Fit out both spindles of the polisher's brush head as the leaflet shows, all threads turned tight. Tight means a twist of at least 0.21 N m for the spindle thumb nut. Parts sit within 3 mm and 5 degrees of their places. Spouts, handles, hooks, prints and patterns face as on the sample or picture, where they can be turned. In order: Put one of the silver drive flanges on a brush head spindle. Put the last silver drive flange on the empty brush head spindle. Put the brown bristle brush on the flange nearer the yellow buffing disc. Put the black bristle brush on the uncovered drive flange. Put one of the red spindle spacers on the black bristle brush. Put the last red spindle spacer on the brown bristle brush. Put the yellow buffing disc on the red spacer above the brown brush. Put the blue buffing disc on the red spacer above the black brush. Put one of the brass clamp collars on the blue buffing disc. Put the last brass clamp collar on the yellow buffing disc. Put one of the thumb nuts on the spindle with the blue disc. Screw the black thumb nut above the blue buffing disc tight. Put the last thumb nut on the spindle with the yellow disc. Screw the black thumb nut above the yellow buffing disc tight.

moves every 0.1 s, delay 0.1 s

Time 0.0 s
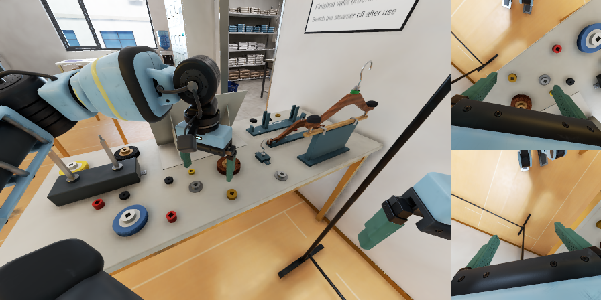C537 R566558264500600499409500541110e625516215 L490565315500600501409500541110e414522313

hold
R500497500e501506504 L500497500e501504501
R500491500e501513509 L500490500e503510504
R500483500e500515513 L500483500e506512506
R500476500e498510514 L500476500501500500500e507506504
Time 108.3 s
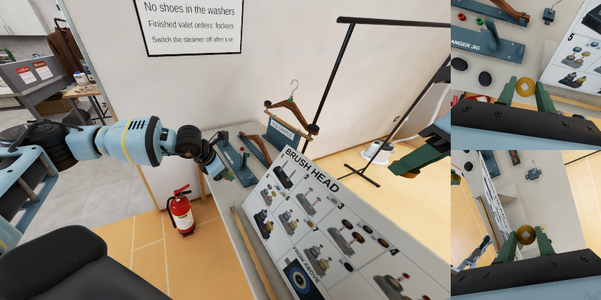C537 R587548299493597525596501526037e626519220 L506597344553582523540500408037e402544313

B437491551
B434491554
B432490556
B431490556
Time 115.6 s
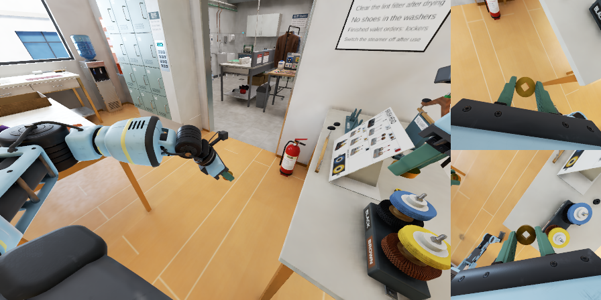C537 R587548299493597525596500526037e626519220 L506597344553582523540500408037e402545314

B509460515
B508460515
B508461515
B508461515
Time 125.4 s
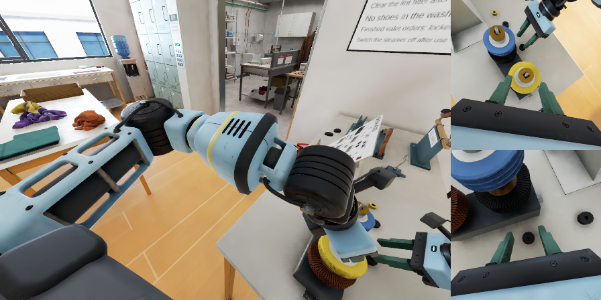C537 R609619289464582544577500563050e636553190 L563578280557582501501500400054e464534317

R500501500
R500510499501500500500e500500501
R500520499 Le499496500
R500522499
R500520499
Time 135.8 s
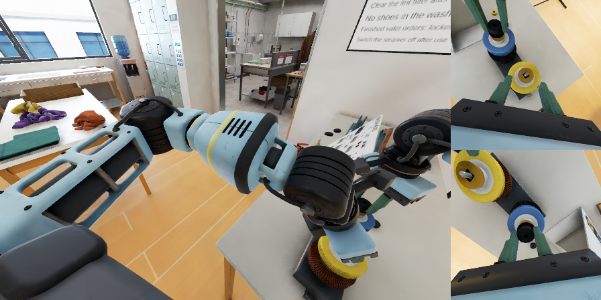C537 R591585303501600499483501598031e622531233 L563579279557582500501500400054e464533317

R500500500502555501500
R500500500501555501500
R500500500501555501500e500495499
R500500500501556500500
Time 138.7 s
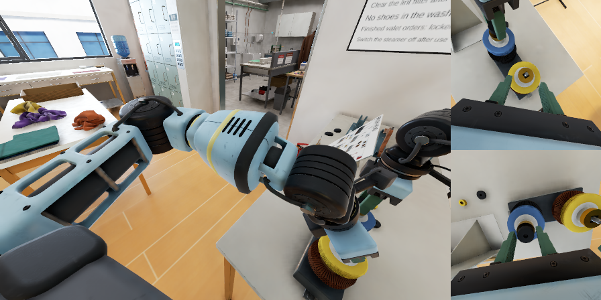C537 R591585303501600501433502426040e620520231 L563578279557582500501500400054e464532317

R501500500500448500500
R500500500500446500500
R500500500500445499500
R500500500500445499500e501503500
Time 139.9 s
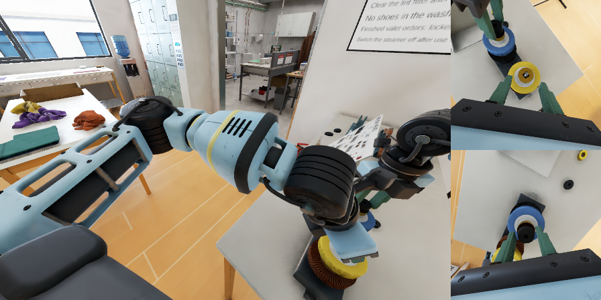C537 R591585303500600501600500500040e622528232 L563578279557582500501500400054e464533317

R500500500499446499500
R500500500499446499500e500503501
R500500500500446499500
R500500500500446500500
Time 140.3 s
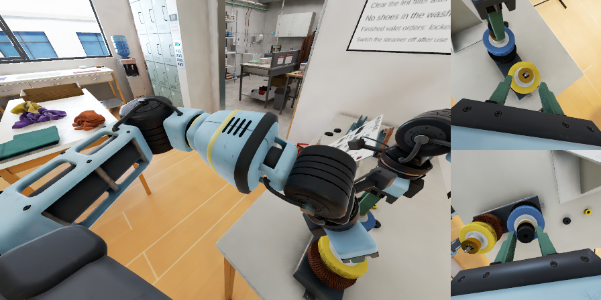C537 R591585303500600500569500572040e622529232 L563578279557582500501500400054e464532317

R500500500499446500500e500501500
R500500500499445499500
R500500500500445499500
R500501499500446499500
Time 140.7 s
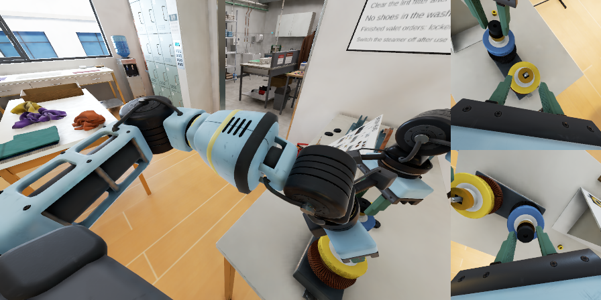C537 R591585303500600500506500600040e622530232 L563578279557582501501500400054e464532317

R500500500500446499500
R500500500499446499500e499501502
R500500500499446499500
R500500500499449499500
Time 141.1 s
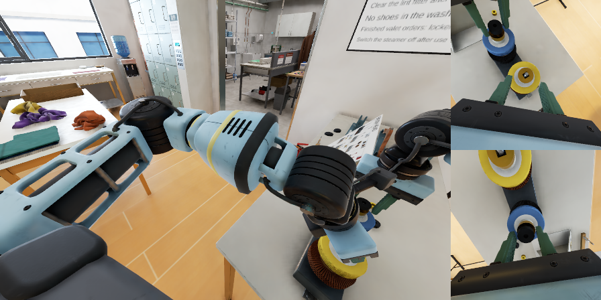C537 R591585303501600500425500566040e622532232 L563578279557582500501500400054e464533317

R500500500500468500500
R500500500500488500500
hold
R500500500500500500480
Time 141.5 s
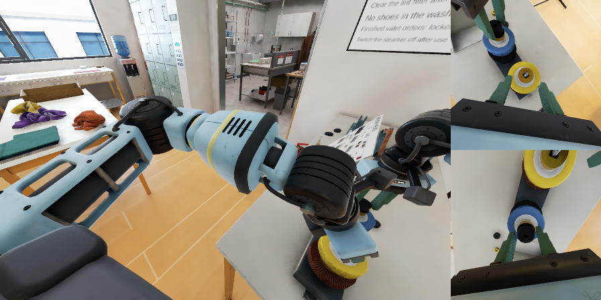C537 R591585303501600501403501523040e623533232 L563578279557582500501500400054e464533317

hold
hold
hold
R500500500500504500500
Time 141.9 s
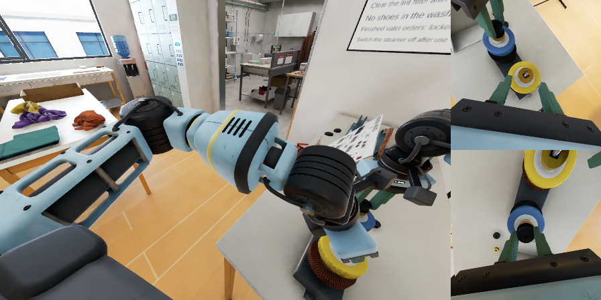C537 R591585303501600501403501523030e623533232 L563578279557582500501500400054e464533317

R500500500500523500500
R500500500500543500500e499494500
R500500500500552501500
R500500500501554501500
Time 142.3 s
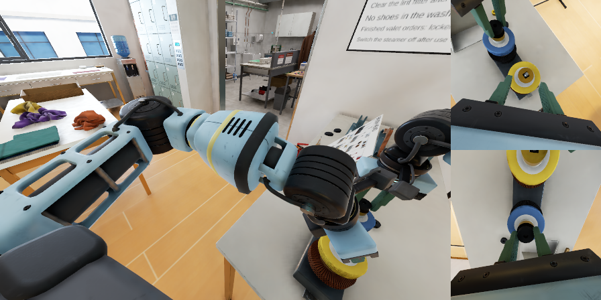C537 R591585303501600500415501553030e622532232 L563578279557582500501500400054e464532317

R500500500501555501500
R500500500501555501500
R500500500501555501500e500496499
R500500500501555501500
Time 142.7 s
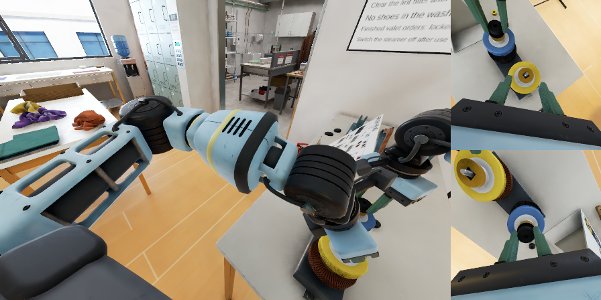C537 R591585303501600500480500598030e622531232 L563578279557582500501500400054e464532317

R500500500501554501500
R500500500501554501500e500495499
R500500500501555501500
R500500500501555501500
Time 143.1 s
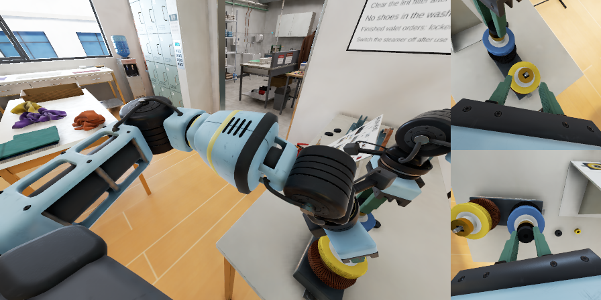C537 R591585303500600500557500583029e622529232 L563578279557582500501500400054e464533317

R500500500501554501500
R500500500501554501500e500495500
R500500500501555501500
R500500500501555501500
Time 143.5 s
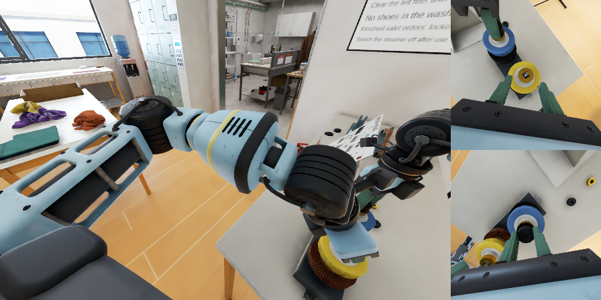C537 R591585303500600500599500516029e622528232 L563578279557582500501500400054e464532317

R500500500501555501500
R500500500501555501500e499495499
R500500500501554501500
R500500500501554501500
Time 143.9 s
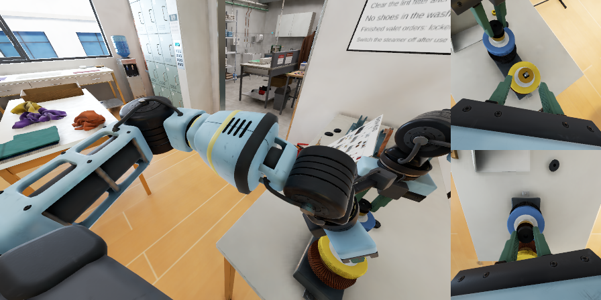C537 R591585303501600501579500439029e622526232 L563578279557582500501500400054e464532317

R500500501501555501500e499494499
R500500501502555501500
R500500501502555501500
R500500500502555501500
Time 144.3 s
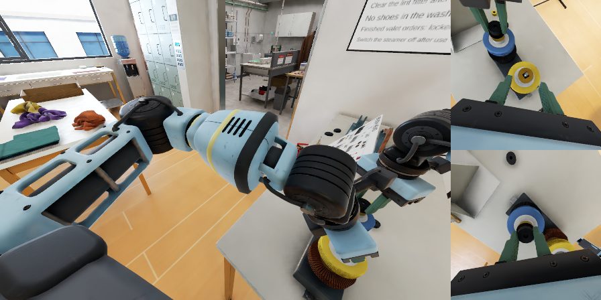C537 R591586303501600500511500401029e621524232 L563578279557582501501500400054e464532317

R500500500502555501500e499494499
R500500500502551501500
R500500501501532500500
hold
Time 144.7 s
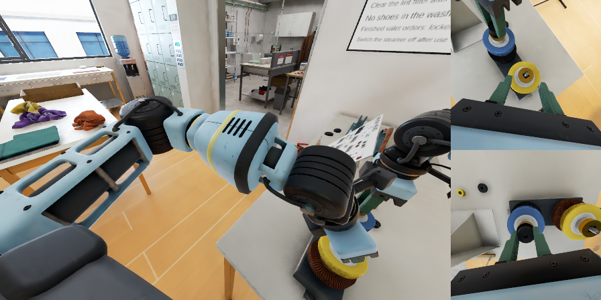C537 R591585303501600500437501422029e620522232 L563578279557582500501500400054e464533317

R500500501501502500500
hold
hold
R500500500501499500511
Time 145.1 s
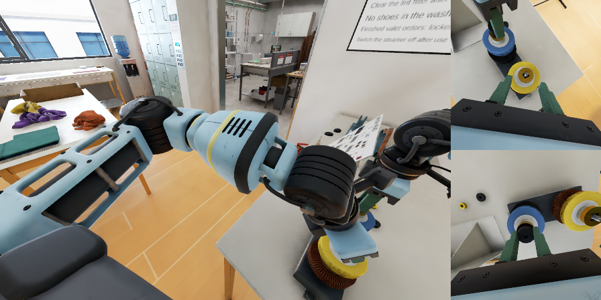C537 R591585303501600500429501430029e620521232 L563578279557582500501500400054e464532317

hold
hold
hold
R500500500500497500500
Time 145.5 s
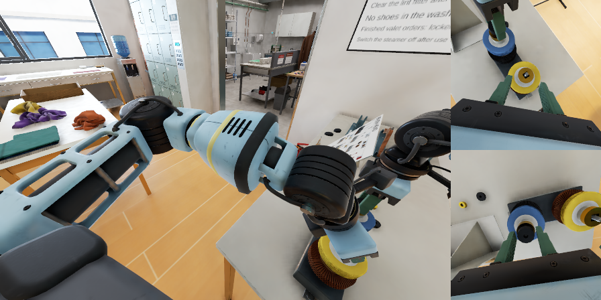C537 R591585303501600501430501429040e620521232 L563578279557582500501500400054e464532317

R500500500500478500500
R500500501500457499500
R500500500500448499500e501503500
R500500500499446499500
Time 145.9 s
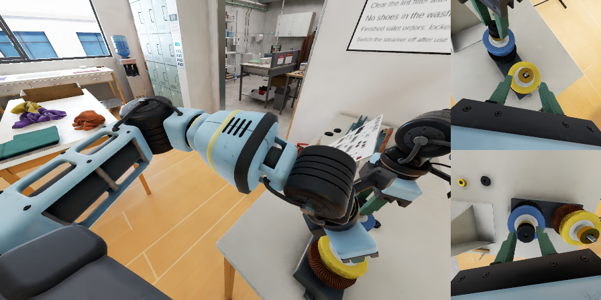C537 R591585303501600501465502406040e621523232 L563578279557582500501500400054e464532317

R500500500499446499500
R500501500500446499500
R500500500500446500500e502503498
R500500500499446499500
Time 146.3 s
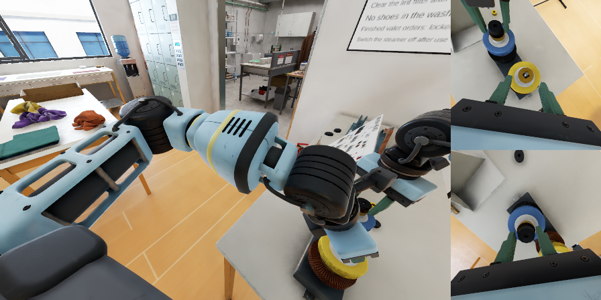C537 R591585303500600501542501409040e621525232 L563578279557582500501500400054e464532317

R500500500500445499500
R500501500500445499500
R501500500500446499500
R500500500499446499500e501503501
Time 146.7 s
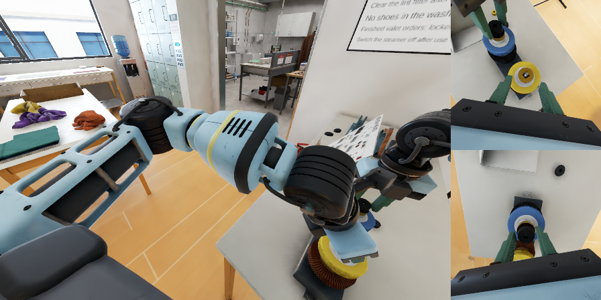C537 R591586303500600501595500468040e622527232 L563578279557582500501500400054e464533317

R500500500499446499500
R499500500499446500500
R500500500500446500500e500501501
R501500500500446499500
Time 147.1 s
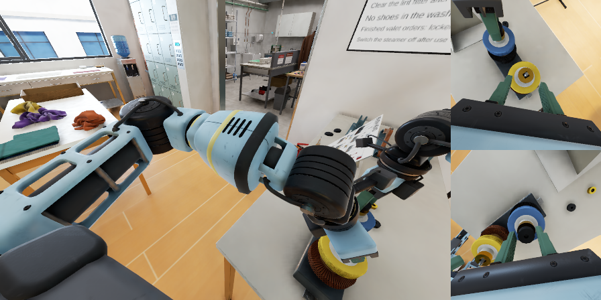C537 R591586303500600500589500546040e622529232 L563578279557582500501500400054e464533317

R500499500500445499500
R500501499499445499500
R500500500499446499500
R500500500500446500500
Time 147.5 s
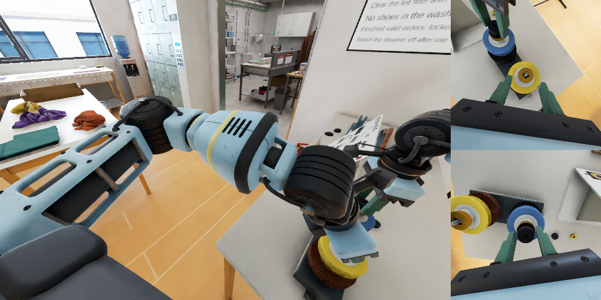C537 R591585303500600500537500593040e622530232 L563578279557582500501500400054e464533317

R500500500500446500500e500502501
R500500500499446499500
R500500500499446499500
R500500500500446499500
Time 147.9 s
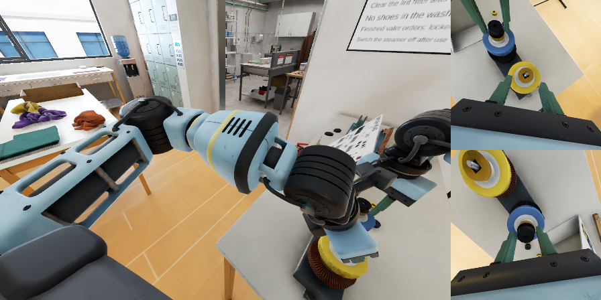C537 R591585303501600500450501587040e622531232 L563578279557582500501500400054e464532317

R500500500500446499500e501499498
R500500500499449499500
R500500500499467500500
hold
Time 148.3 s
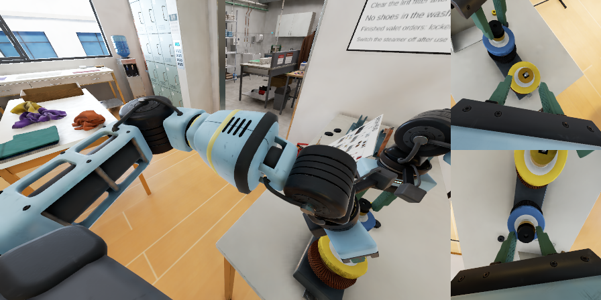C537 R591585303501600500405501530040e622532232 L563578279557582501501500400054e464532317

hold
R500500500500500500480
hold
hold
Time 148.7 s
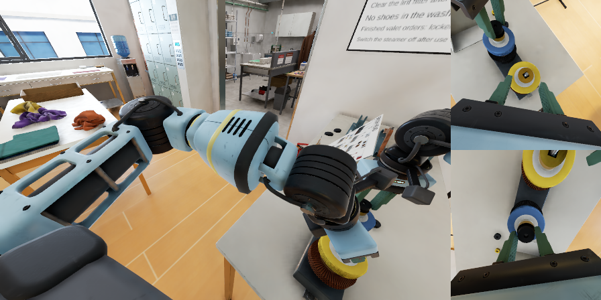C537 R591585303501600500403501525031e622532232 L563578279557582500501500400054e464532317

hold
R500500500500504500500
R500500500500523500500
R500500500501543500500
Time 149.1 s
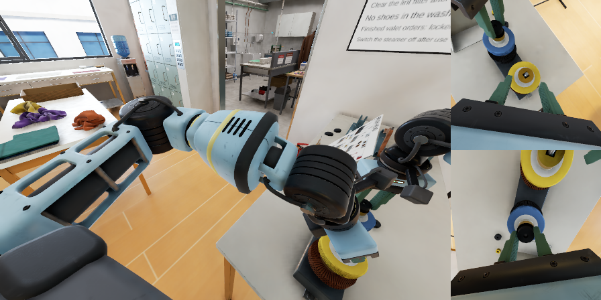C537 R591585303501600500405501531031e622532232 L563578279557582500501500400054e464532317

R500500500501552501500
R500500500501554501500e500496499
R500500500501554501500
R500500500501554501500
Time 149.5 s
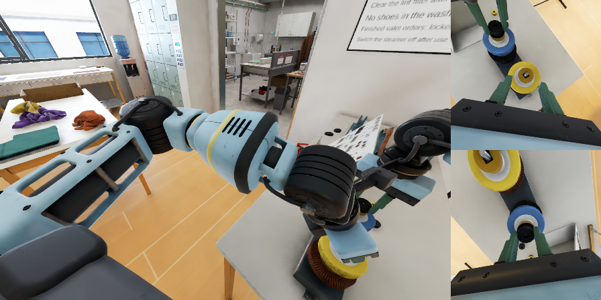C537 R591585303501600500453501588031e622531233 L563578279557582500501500400054e464533317

R500500500501554501500
R500500500501554501500e500495499
R500500500501555501500
R500500500501555500500
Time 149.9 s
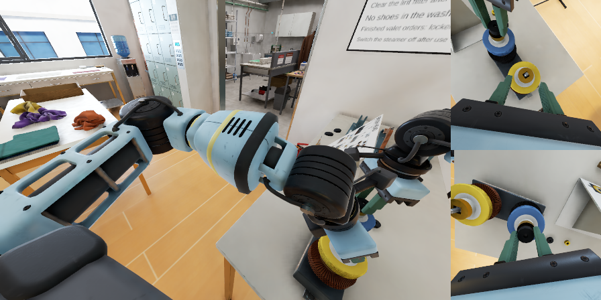C537 R591585303500600499531501595031e622530232 L563578279557582500501500400054e464532317

R500500500501554500500
R500500500501554500500e500495499
R500500501501554500500
R500500501501554501500
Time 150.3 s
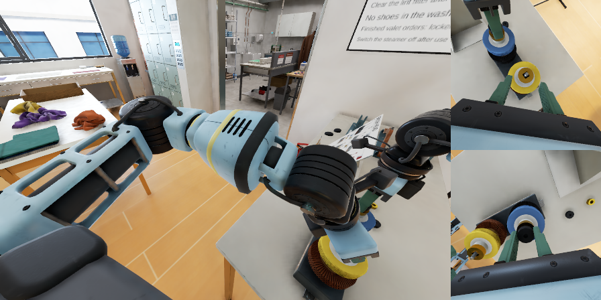C537 R591585303500600500590500544031e622528232 L563578279557582500501500400054e464532317

R500500501501554501500
R500500501501555501500e500495499
R500500501501555501500
R500500501501554501500
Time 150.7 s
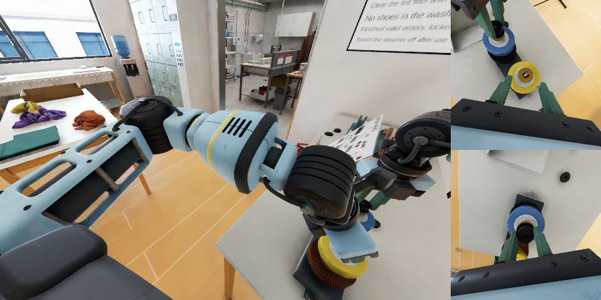C537 R591586303500600501594500465031e622528232 L563578279557582501501500400054e464533317

R500500501501554501500e499495499
R500500501501554501500
R500500501501554501500
R500500501501555501500
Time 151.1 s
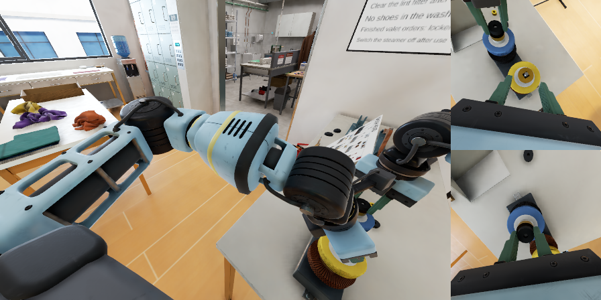C537 R591586303501600500541500409031e621526232 L563579279557582500501500400054e464533317

R500500501502555501500e499494499
R500500501502554501500
R500500500501554500500
R500500500501551500500e498493500
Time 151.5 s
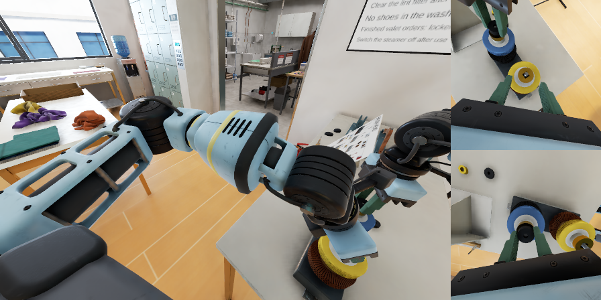C537 R591586303500600500462501408031e621523232 L563578279557582501501500400054e464533317

R500500500501532500500
hold
hold
hold
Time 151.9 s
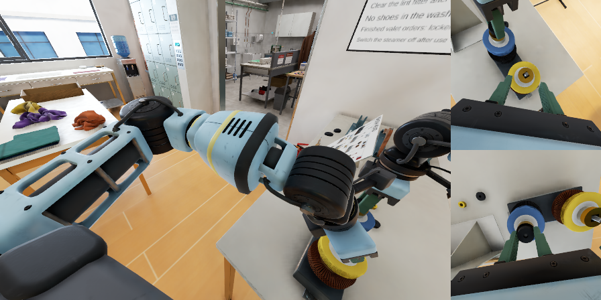C537 R591586303501600501430501429031e620522232 L563579279557582500501500400054e464533317

R500500500500500500510
R500500500500500500509
hold
hold
R500500500500497499500
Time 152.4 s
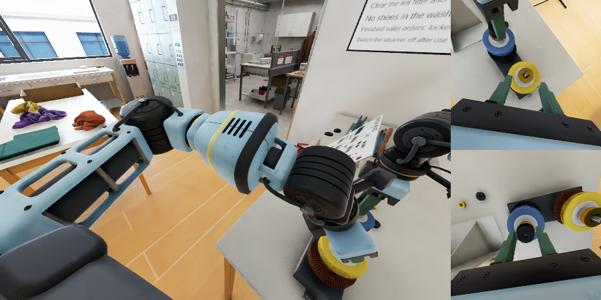C537 R591586303500600500430501429040e620522232 L563579279557582500501500400054e464533317

R500500500500478499500
R500500500500458500500
R500500500500449500500
R500500500500448499500
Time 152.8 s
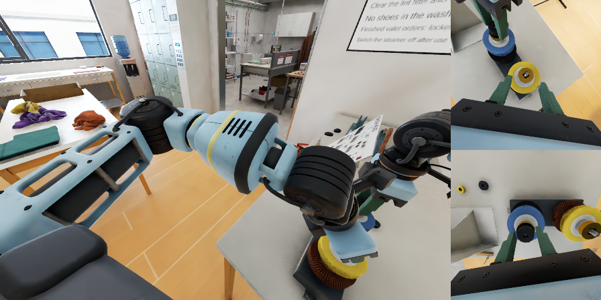C537 R591586303501600501455501410040e621523232 L563579279557582500501500400054e464533317

R500500500500448499500e501502499
R500500500499447499500
R500500500499447499500
R500500501500447499500
